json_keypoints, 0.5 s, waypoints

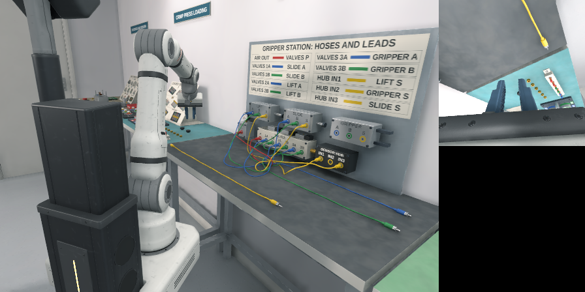R 610 135 165, 45 20 -87, -42 91 -1, 21. Base. Camera -528 -422 408, 90 32 -30, 34 -94 2
{"arm": {"points": [555.3, 110.1, 268.6, 618.5, 116.2, 164.7, 601.3, 153.2, 164.4]}, "base": [0.0, 0.0, 0.000]}

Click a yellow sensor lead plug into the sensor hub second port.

{"arm": {"points": [559.5, 174.2, 205.7, 615.4, 204.1, 101.8, 585.7, 232.0, 101.8]}}
